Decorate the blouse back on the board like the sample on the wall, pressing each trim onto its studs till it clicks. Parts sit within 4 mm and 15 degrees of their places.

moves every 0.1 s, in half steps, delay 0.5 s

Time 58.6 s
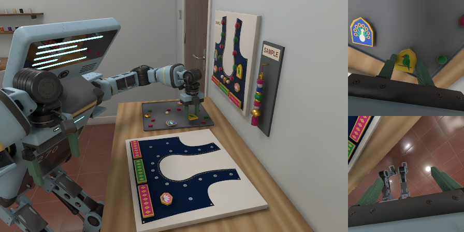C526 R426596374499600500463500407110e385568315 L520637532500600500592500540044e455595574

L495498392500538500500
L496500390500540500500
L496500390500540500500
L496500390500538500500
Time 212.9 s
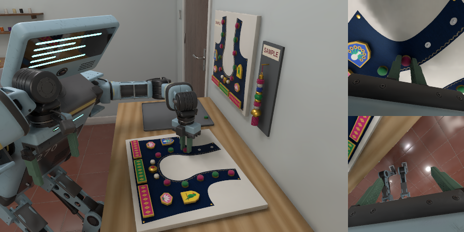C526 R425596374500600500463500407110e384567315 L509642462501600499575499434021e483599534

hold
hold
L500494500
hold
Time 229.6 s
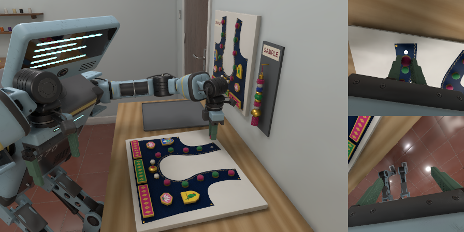C526 R426596374499600500463500407110e385567315 L537631469500600500515500401021e486592525

L500518500
L500520500
L500526500
L501530503
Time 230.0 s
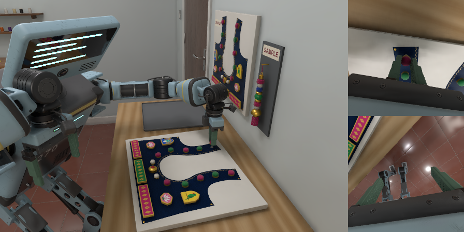C526 R426596374499600500463500407110e385567315 L537640469500600500515500401021e486597526

hold
L501516503
L501500503
L500496500
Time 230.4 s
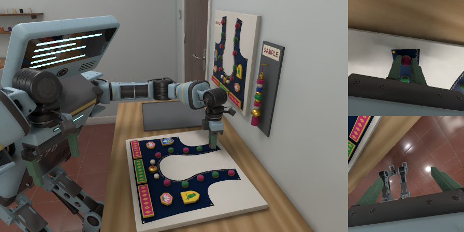C526 R426596374500600500463500407110e385567315 L537642469500600500515499401021e486598526

hold
hold
hold
L502496501500500500510
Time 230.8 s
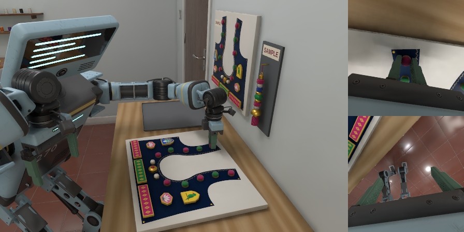C526 R426596374499600500463500407110e385567315 L537642469500600500515500401021e486598526

hold
hold
hold
L498492499
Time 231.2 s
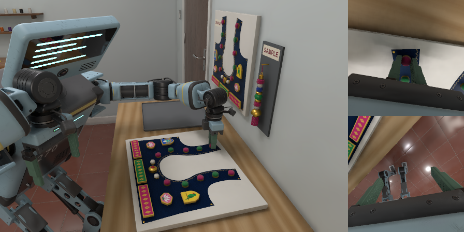C526 R426596374499600500463500407110e385567315 L537642469500600500515500401021e486597526

L498478499
L499456502500498500540
L498436506500498500540
L494420519500496500540
L490410539500494500527e490442528
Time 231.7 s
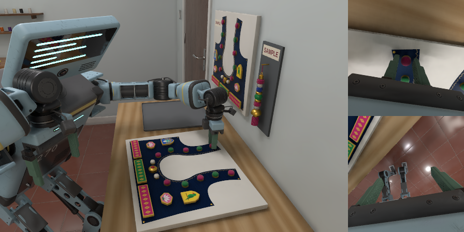C526 R426596374499600500463500407110e385567315 L537641469500600500515500401031e486597526

L485424563500494500500e483436551
L477452586500492500500e474462574
L474478600499492502500
L474492604499494502500
